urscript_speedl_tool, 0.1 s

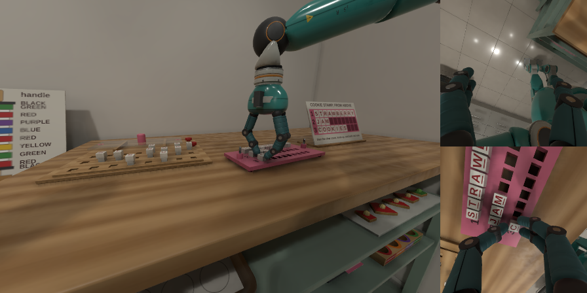R 104 96 342, 0 100 -1, 74 -1 -68, 16, tips 0 -17 145, 12 14 145, -12 17 146. L -368 -123 -198, 0 100 0, 70 0 72, 126, tips 0 75 145, 12 -74 147, -12 -74 147. Base. Head -46 14. Camera 134, 0 24 97, 100 0 0

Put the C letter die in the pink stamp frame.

speedl(in_tool([0.000, 0.000, 0.000, 0.00, 0.00, 0.00]), a=5) # right
rq_move(218) # right
set_thumb([0.000, 0.000, 0.000]) # right
set_index([0.000, 0.017, 0.000]) # right
set_middle([0.000, 0.010, 0.001]) # right
speedl(in_tool([0.000, 0.000, 0.000, 0.00, 0.00, 0.00]), a=5) # left
rq_move(0) # left
set_thumb([0.000, 0.000, 0.000]) # left
set_index([0.000, 0.000, 0.000]) # left
set_middle([0.000, 0.000, 0.000]) # left
set_base([0.000, 0.000, 0.00])
set_head([0.00, 0.00])
